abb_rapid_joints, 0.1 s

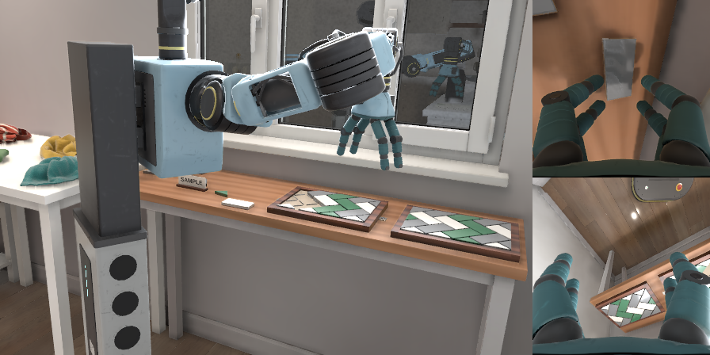R joints -10 106 28 126 113 -94 -48, 353 -311 275, 0 0 -100, 0 100 0, 112, tips 19 -66 131, 19 66 131, -19 66 131, -19 -66 131. L joints 84 105 -107 99 -101 48 30, 368 600 50, 31 15 -94, 79 51 34, 44, tips 19 31 132, 19 -29 132, -19 -29 132, -19 29 132. Torso joints 691. Base. Camera -346 -1018 506, 51 81 -28, 85 -53 3
T_ROB_R: MoveAbsJ [-10.4,106.0,28.3,126.0,113.0,-94.3,-47.7], vmax, fine, tool0;
T_ROB_R: g_MoveTo 111.7;
T_ROB_R: Set_thumb [18.6,-65.9,131.1];
T_ROB_R: Set_index [18.6,65.7,131.2];
T_ROB_R: Set_middle [-18.6,65.7,131.2];
T_ROB_R: Set_ring [-18.6,-65.8,131.2];
T_ROB_L: MoveAbsJ [83.6,105.1,-106.7,98.6,-100.5,48.3,30.4], vmax, fine, tool0;
T_ROB_L: g_MoveTo 43.8;
T_ROB_L: Set_thumb [18.6,31.3,131.8];
T_ROB_L: Set_index [18.6,-28.7,131.6];
T_ROB_L: Set_middle [-18.6,-29.1,132.0];
T_ROB_L: Set_ring [-18.6,29.0,132.0];
Set_torso [690.8];
Set_base [0.0,0.0,0.0];

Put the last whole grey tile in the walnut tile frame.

T_ROB_R: Set_thumb [18.6,-65.8,131.2];
T_ROB_R: Set_ring [-18.6,-65.7,131.2];
T_ROB_L: MoveAbsJ [83.1,96.0,-104.0,85.1,-88.4,65.0,21.0], vmax, fine, tool0;
T_ROB_L: g_MoveTo 55.6;
T_ROB_L: Set_thumb [18.5,36.1,131.0];
T_ROB_L: Set_index [18.6,-35.7,130.5];
T_ROB_L: Set_middle [-18.6,-36.2,130.9];
T_ROB_L: Set_ring [-18.6,36.2,130.9];
